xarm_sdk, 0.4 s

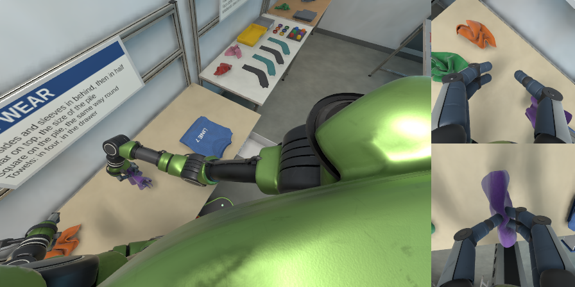R 461 282 1074, 0 0 -100, 46 -89 0, 1, tips 0 -9 142, 12 9 145, -12 10 146. L 314 542 1191, 34 46 -82, 89 -43 12, 38, tips 0 28 145, 12 -27 146, -12 -27 146. Base. Head -26 63. Camera 90 -24 1820, 41 -20 -89, -43 -90 0
right.set_servo_cartesian([460.6, 281.9, 1074.1, 179.9, 0.0, 27.2])
right.set_gripper_position(10)
right.move_thumb(0.0, -9.1, 142.2)
right.move_index(11.5, 9.1, 144.7)
right.move_middle(-11.5, 9.8, 145.9)
left.set_servo_cartesian([313.7, 541.8, 1191.1, 171.4, -33.8, 69.1])
left.set_gripper_position(258)
left.move_thumb(0.0, 28.3, 145.4)
left.move_index(11.5, -27.0, 146.3)
left.move_middle(-11.5, -27.3, 146.2)
base.move(0.0, 0.0, 0.0)
head.move(-25.7, 62.9)

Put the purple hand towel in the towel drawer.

right.set_servo_cartesian([496.4, 210.6, 1090.9, 179.9, 0.0, 20.1])
right.set_gripper_position(2)
right.move_thumb(0.0, 18.0, 125.5)
right.move_index(11.5, -12.8, 133.4)
right.move_middle(-11.5, -15.7, 132.4)
left.set_servo_cartesian([313.6, 541.8, 1191.2, 171.4, -33.9, 69.1])
left.move_thumb(0.0, 28.4, 145.4)
left.move_index(11.5, -26.9, 146.3)
left.move_middle(-11.5, -26.9, 146.1)
